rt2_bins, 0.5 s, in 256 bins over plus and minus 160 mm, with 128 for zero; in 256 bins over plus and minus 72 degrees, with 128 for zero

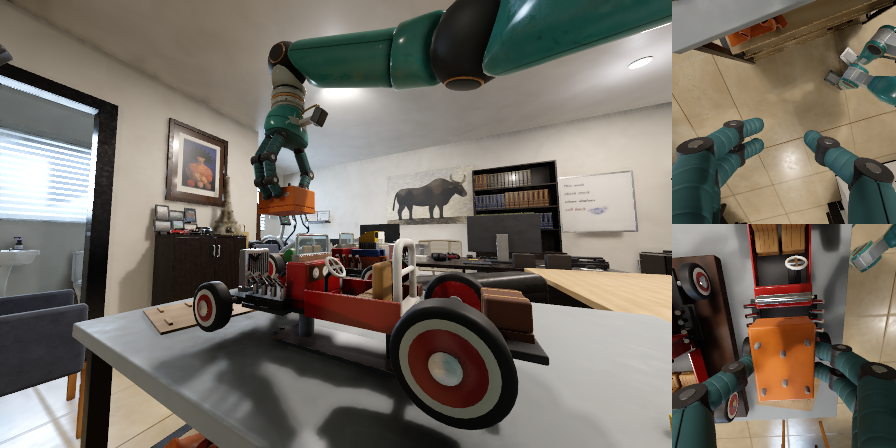R 575 10 235, 0 -1 -100, -77 64 0, 52, tips 0 -35 145, 12 34 147, -12 34 147. L 392 343 216, 0 0 -100, -87 -50 0, 39, tips 0 29 145, 12 -28 147, -12 -28 146. Base. Camera 178 -13 154, 99 -16 7, -16 -99 0

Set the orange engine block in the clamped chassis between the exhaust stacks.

0 128 133 75 128 127 129 180 128 128 128 128 128 128 128 128 128 128 128 128 128 128 128 174 128 128 128 128 128 128 128 128 128 128 128 128
